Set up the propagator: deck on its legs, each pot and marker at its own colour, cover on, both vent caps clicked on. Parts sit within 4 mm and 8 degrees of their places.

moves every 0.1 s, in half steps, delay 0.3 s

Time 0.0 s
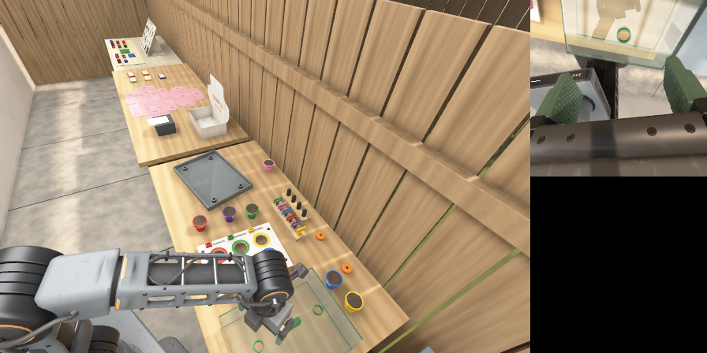C543 R506653297500600500578500438094e425585279

hold
R500496500
R500484500e500484500
R500468500e500466500
R500456500e500458500
R500448500e498458499
R500452500e500458500
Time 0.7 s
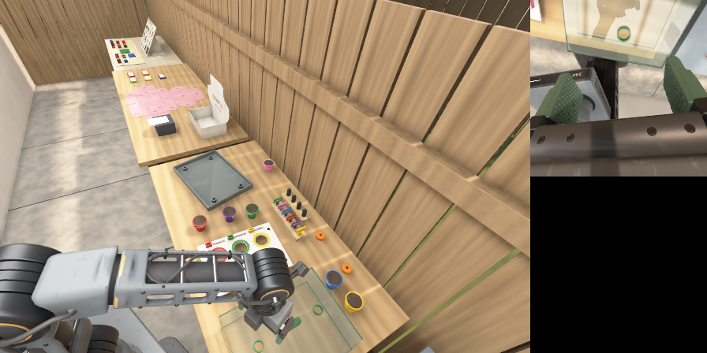C543 R506649297500600500578500438094e425581279

R500458500e500458500
R500460500e500460500
R500460500e500460500
R500460500e500460500
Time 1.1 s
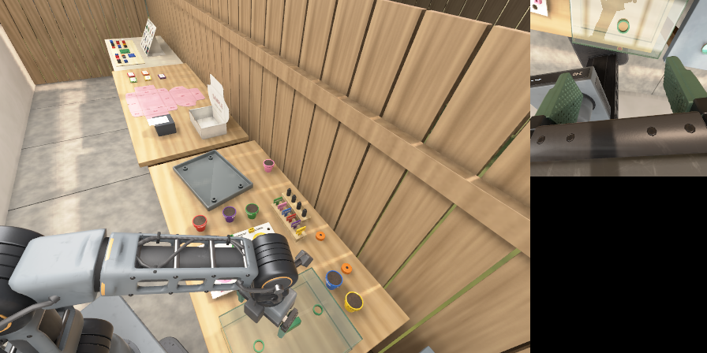C543 R506639297500600500578500438094e425572279

R500462500e500460500
R500466500e502460501
R500474500e504460501
R500488500
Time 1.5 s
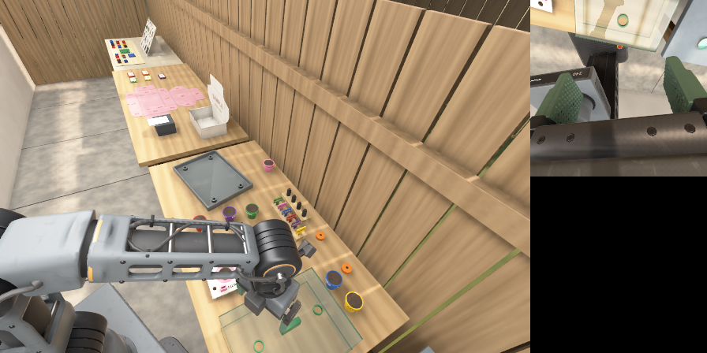C543 R506630297500600500578500438094e425563279

hold
hold
hold
hold
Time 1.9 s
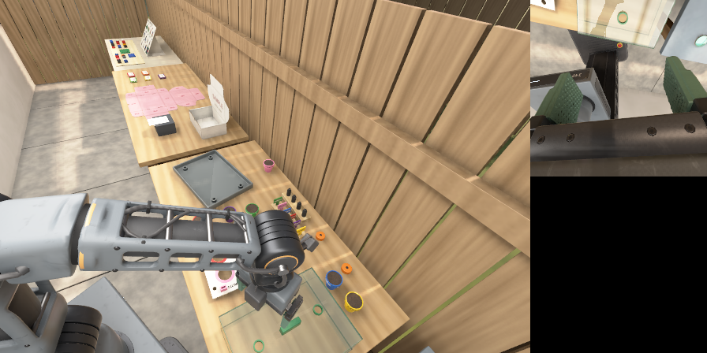C543 R506627297500600500578500438094e425558279

hold
B500500506
B500500517
B500500532
B500500545
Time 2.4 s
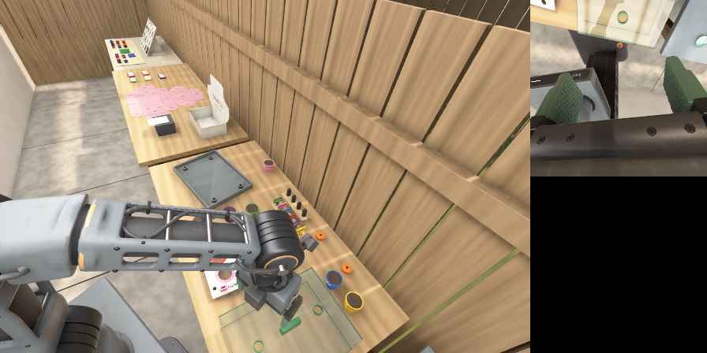C543 R506627297500600500578500438094e425558279

R500500503 B500500555
B500500563
B500500569
B500500574
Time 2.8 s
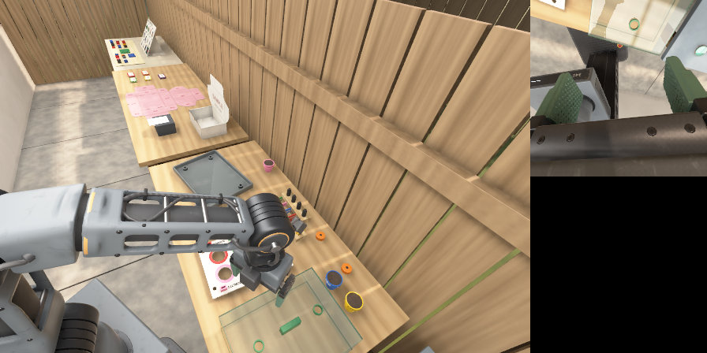C543 R501627310500600500586500448094e423558281

B500500575
B500500574
B500500571
B500500565
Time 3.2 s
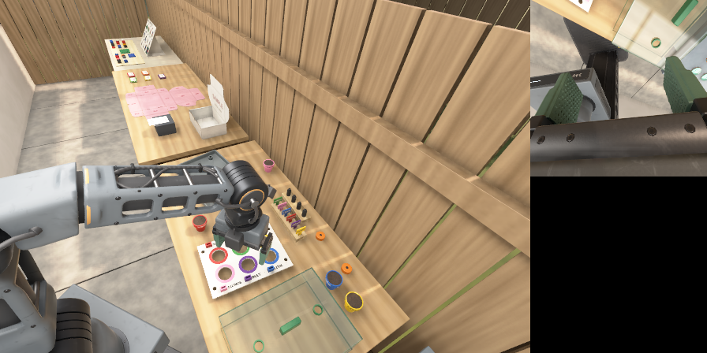C543 R489627330500600500595500468094e419558285

B500500556
B500500545
B500500534
B500500522
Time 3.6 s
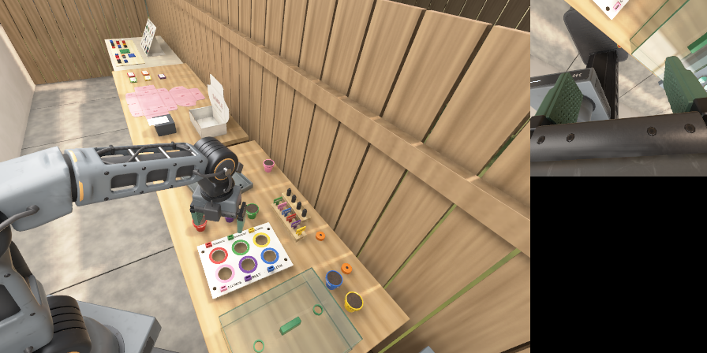C543 R475627345500600500599500487094e415558287

B501500509
R501498497 B508500500
B521500496
R501502504 B535500495
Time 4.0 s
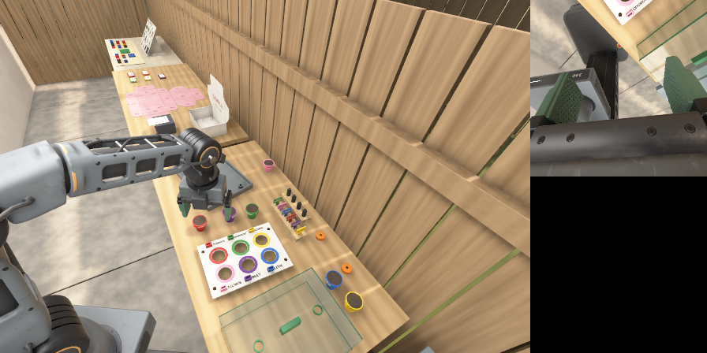C543 R468627350500600500600500495094e414558288

B547500495
B555500494
B558500494
B556500494
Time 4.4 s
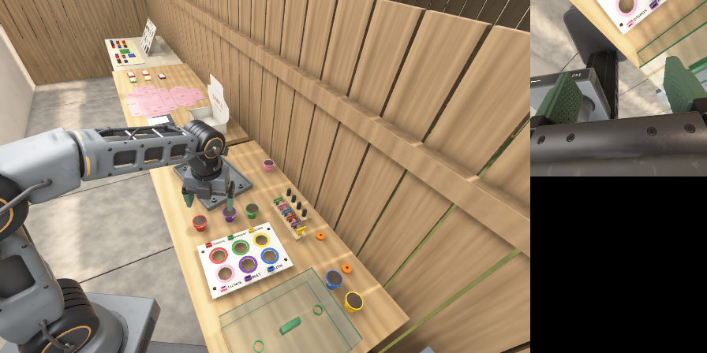C543 R470627363500600501600500494094e415558302

B551500495
B542500496
B529500497
B514500498
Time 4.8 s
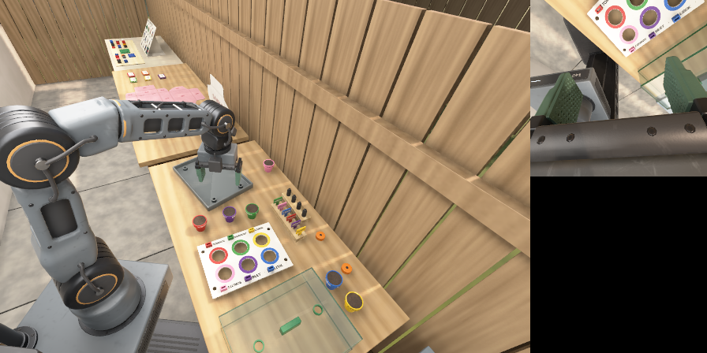C543 R473627386500600500600500492094e417558326

B506500495
B509500485
B517499470
R502502506 B525499456
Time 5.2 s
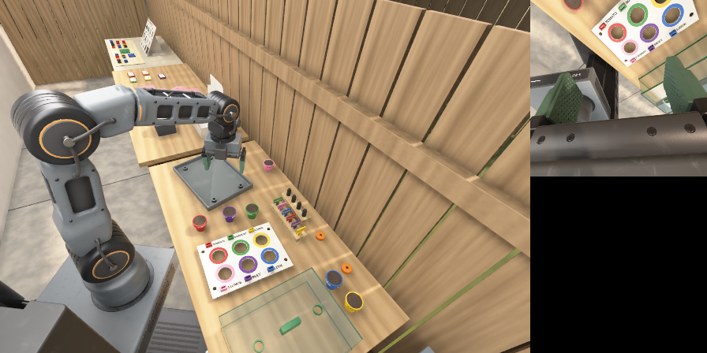C543 R475627393500600500600500491094e418558334

B532498446
R502500499 B538498437
B541497431
B543497428
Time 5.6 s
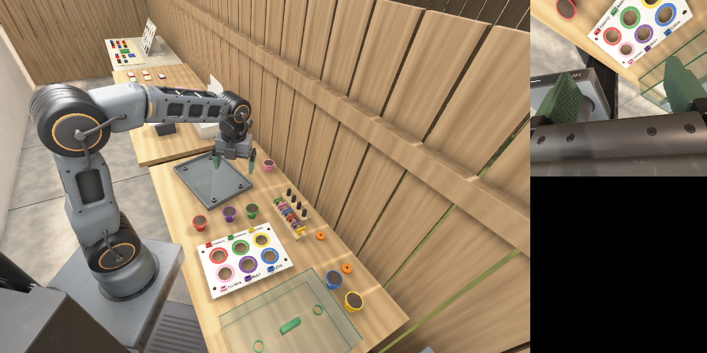C543 R486627395500600500598500479094e422558343

B543497428
B542497432
B538497437
B533498446
